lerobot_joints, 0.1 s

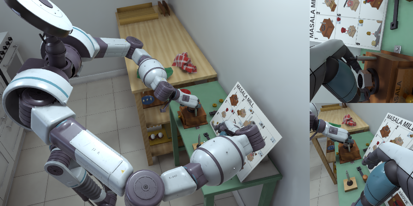R joints 79 37 -74 76 120 -74 -31, 676 -87 192, -54 19 -82, 34 94 0, 119, tips 21 -14 152, 30 130 154, 6 130 154. L joints 59 54 -77 123 3 -87 39, 602 268 106, 21 62 -75, -95 31 -1, 25, tips 22 -28 153, 22 -90 154, 9 -56 78. Torso joints 542. Base. Camera 516 -917 1111, -8 77 -63, 99 2 -11
{"right_j1.pos": 78.7, "right_j2.pos": 37.5, "right_j3.pos": -73.5, "right_j4.pos": 75.6, "right_j5.pos": 119.5, "right_j6.pos": -73.8, "right_j7.pos": -31.2, "right_grip.pos": 100, "right_thumb_x.pos": 21.3, "right_thumb_y.pos": -13.7, "right_thumb_z.pos": 151.9, "right_index_x.pos": 29.9, "right_index_y.pos": 129.7, "right_index_z.pos": 153.6, "right_middle_x.pos": 5.8, "right_middle_y.pos": 130.3, "right_middle_z.pos": 154.5, "left_j1.pos": 59.2, "left_j2.pos": 53.7, "left_j3.pos": -76.7, "left_j4.pos": 123.1, "left_j5.pos": 3.3, "left_j6.pos": -87.3, "left_j7.pos": 39.4, "left_grip.pos": 21, "left_thumb_x.pos": 21.8, "left_thumb_y.pos": -27.7, "left_thumb_z.pos": 152.8, "left_index_x.pos": 22.0, "left_index_y.pos": -89.6, "left_index_z.pos": 154.2, "left_middle_x.pos": 8.7, "left_middle_y.pos": -56.3, "left_middle_z.pos": 78.2, "t1.pos": 542.3, "forward.pos": 0.0, "left.pos": 0.0, "turn_left.pos": 0.0}

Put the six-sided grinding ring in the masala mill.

{"right_j1.pos": 78.7, "right_j2.pos": 37.5, "right_j3.pos": -73.6, "right_j4.pos": 75.6, "right_j5.pos": 119.5, "right_j6.pos": -73.7, "right_j7.pos": -31.2, "right_grip.pos": 100, "right_thumb_x.pos": 21.2, "right_thumb_y.pos": -13.5, "right_thumb_z.pos": 151.9, "right_index_x.pos": 30.0, "right_index_y.pos": 129.5, "right_index_z.pos": 153.6, "right_middle_x.pos": 5.7, "right_middle_y.pos": 130.2, "right_middle_z.pos": 154.5, "left_j1.pos": 58.7, "left_j2.pos": 53.9, "left_j3.pos": -76.9, "left_j4.pos": 122.8, "left_j5.pos": 2.8, "left_j6.pos": -86.5, "left_j7.pos": 39.5, "left_grip.pos": 8, "left_thumb_x.pos": 23.6, "left_thumb_y.pos": -52.4, "left_thumb_z.pos": 146.3, "left_index_x.pos": 25.5, "left_index_y.pos": -65.6, "left_index_z.pos": 148.3, "left_middle_x.pos": 8.7, "left_middle_y.pos": -55.6, "left_middle_z.pos": 78.8, "t1.pos": 542.3, "forward.pos": 0.1, "left.pos": 0.1, "turn_left.pos": 0.0}
